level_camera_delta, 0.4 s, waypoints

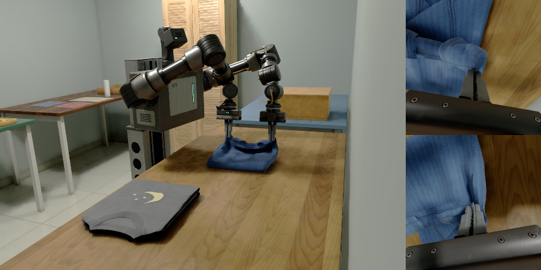R 104 424 1563, -7 98 -18, -92 0 39, 3. L 296 424 1481, -7 98 -18, 92 0 -39, 3. Base. Camera 527, -1 26 97, 100 4 0

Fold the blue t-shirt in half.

R511519526506500498497 L511520526506500498497 B500500500
